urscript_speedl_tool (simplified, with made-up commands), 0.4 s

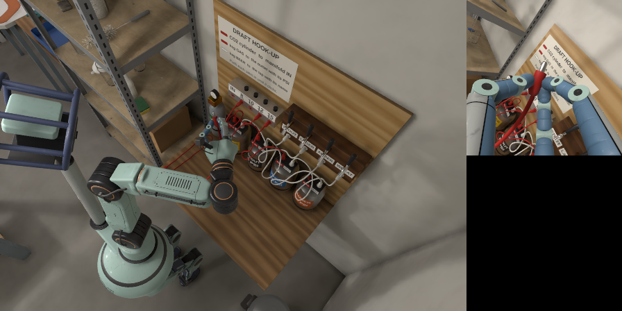R -42 742 534, -8 6 100, 98 -16 8, 6, tips 0 -23 145, 6 1 147, -3 2 146. Base. Camera 1444, 0 87 49, 100 0 0

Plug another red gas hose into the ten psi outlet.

speedl(in_tool([-0.063, 0.119, -0.152, -0.48, -0.89, -0.32]), a=5)
rq_move(188)
set_thumb([0.000, 0.000, 0.000])
set_index([0.000, 0.000, 0.000])
set_middle([0.000, 0.000, 0.000])
set_base([0.000, 0.000, 0.000])
